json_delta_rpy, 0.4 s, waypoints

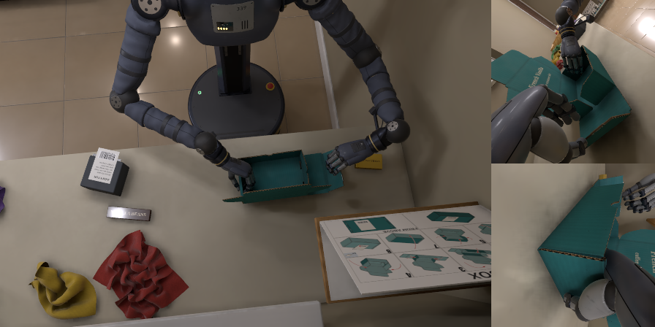R 571 -20 25, 70 -1 -72, -1 100 -3, 5, tips 14 39 123, 21 59 125, 4 59 125, -12 58 121, -27 57 109. L 537 303 101, 31 -25 -92, -2 96 -27, 28, tips 16 -25 124, 21 -66 125, 4 -69 125, -12 -71 122, -28 -73 109. Base. Camera 801 -30 1279, -24 2 -97, 10 100 0

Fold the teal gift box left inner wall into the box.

{"right": {"position": {"x": 0.0, "y": -0.7, "z": -3.6}, "rotation": {"roll": 0.0, "pitch": -0.6, "yaw": 0.3}, "grip": 0.01, "thumb": {"thumb_x": -1.0, "thumb_y": 15.0, "thumb_z": -6.0}, "index": {"index_x": -1.0, "index_y": -10.0, "index_z": -4.0}, "middle": {"middle_x": 0.3, "middle_y": -2.9, "middle_z": -2.1}, "ring": {"ring_x": 0.5, "ring_y": -1.1, "ring_z": -0.9}, "little": {"little_x": 0.3, "little_y": 0.5, "little_z": 0.9}}, "left": {"position": {"x": -9.8, "y": 21.7, "z": -11.1}, "rotation": {"roll": -9.3, "pitch": 12.7, "yaw": -3.4}, "grip": 0.33, "thumb": {"thumb_x": -1.0, "thumb_y": 1.0, "thumb_z": 1.0}, "index": {"index_x": 0.0, "index_y": -4.1, "index_z": 1.0}, "middle": {"middle_x": 0.0, "middle_y": -1.6, "middle_z": 0.5}, "ring": {"ring_x": 0.0, "ring_y": 0.1, "ring_z": 0.0}, "little": {"little_x": 0.1, "little_y": 0.1, "little_z": 0.0}}}
